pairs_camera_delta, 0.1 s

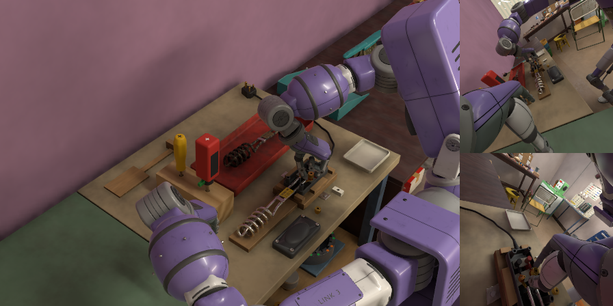R 204 50 1542, -2 77 63, 100 1 3, 8, tips 14 30 124, 16 63 125, 7 44 67, -10 41 59. L -58 190 1241, -3 76 65, -49 55 -67, 66, tips 15 8 124, 16 -102 125, 6 -43 74, -10 -40 66. Base. Camera 1926, 2 -77 -64

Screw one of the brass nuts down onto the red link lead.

R: position x=+0 y=+0 z=+0 rotation rx=+0.0 ry=+1.1 rz=+1.0 grip=-6 thumb thumb_x=+1 thumb_y=+5 thumb_z=+0 index index_x=+0 index_y=-2 index_z=+1 middle middle_x=-1 middle_y=+0 middle_z=+7 ring ring_x=+0 ring_y=-1 ring_z=+7 | L: position x=+0 y=+0 z=+0 rotation rx=-0.1 ry=+0.0 rz=+0.0 grip=-1 thumb thumb_x=+0 thumb_y=+0 thumb_z=+0 index index_x=+0 index_y=+0 index_z=+0 middle middle_x=+0 middle_y=+0 middle_z=+0 ring ring_x=+0 ring_y=+0 ring_z=+0
